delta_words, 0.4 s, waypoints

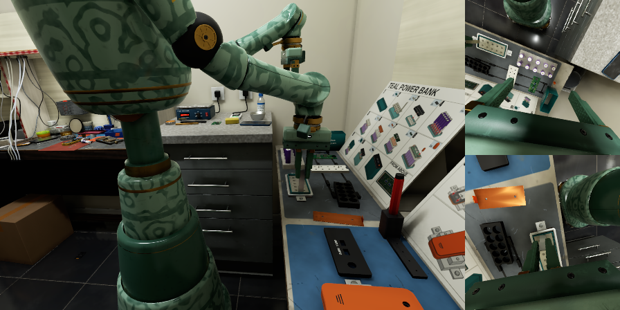R 170 272 591, -5 100 -1, -99 -5 14, 13. L 200 71 890, 0 100 0, -1 0 100, 110. Base. Camera 338, -2 33 94, 100 6 0

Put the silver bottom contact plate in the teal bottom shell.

R left 4 down 6 near 2 tipaway 1 tipright 3 close 6 L right 1 tipaway 0 B500500500
